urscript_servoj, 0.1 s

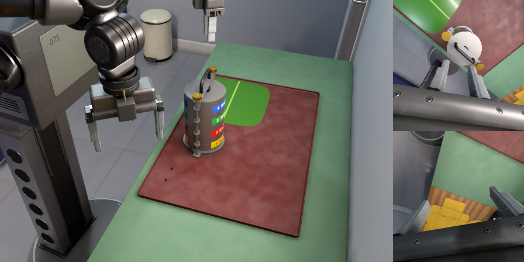R joints 147 30 -125 117 -66 41 -139, 440 -241 362, 0 0 -100, 76 65 0, 110. L joints 145 29 -116 118 -71 43 30, 424 213 378, 0 0 -100, 57 -82 0, 34. Torso joints 740. Base. Camera 788 -718 867, -30 70 -64, 92 40 1
servoj([2.5585, 0.5268, -2.1797, 2.0488, -1.1539, 0.7093, -2.4337]) # right
rq_move(0) # right
servoj([2.5242, 0.5146, -2.0228, 2.0605, -1.2342, 0.7454, 0.5223]) # left
rq_move(175) # left
set_torso([0.740])
set_base([0.000, 0.000, 0.0000])

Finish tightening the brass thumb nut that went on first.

servoj([2.5588, 0.5285, -2.1806, 2.0498, -1.1543, 0.7086, -2.4349]) # right
servoj([2.5415, 0.5535, -2.0804, 2.0914, -1.2234, 0.7236, 0.9765]) # left
set_base([0.000, 0.000, 0.0002])
